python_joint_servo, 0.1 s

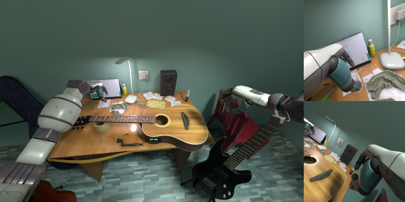R joints 0 66 33 131 66 -44 14, 593 -405 266, 39 19 -90, 87 24 43, 5, tips 24 40 133, 27 76 135, 9 54 93. L joints 70 30 -24 78 39 -61 20, 947 285 102, 15 -24 -96, -99 -3 -14, 37, tips 22 -19 153, 22 -99 155, 9 -54 93. Torso joints 425. Base. Head -6 40. Camera 225 -8 638, 76 -8 -64, -10 -99 0
right.servo_j([-0.005, 1.147, 0.584, 2.292, 1.158, -0.767, 0.250])
right.gripper.move(0.005)
right.move_thumb(0.024, 0.040, 0.133)
right.move_index(0.027, 0.076, 0.135)
right.move_middle(0.009, 0.054, 0.093)
left.servo_j([1.218, 0.522, -0.412, 1.359, 0.680, -1.065, 0.348])
left.gripper.move(0.037)
left.move_thumb(0.022, -0.019, 0.153)
left.move_index(0.022, -0.099, 0.155)
left.move_middle(0.009, -0.054, 0.093)
torso.move(0.425)
base.move(0.000, 0.000, 0.000)
head.move(-0.100, 0.700)

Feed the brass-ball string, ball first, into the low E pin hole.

left.servo_j([1.243, 0.519, -0.435, 1.305, 0.843, -1.069, 0.154])
left.gripper.move(0.025)
left.move_thumb(0.021, -0.027, 0.153)
left.move_index(0.022, -0.088, 0.155)
left.move_middle(0.008, -0.054, 0.093)
head.move(-0.101, 0.700)
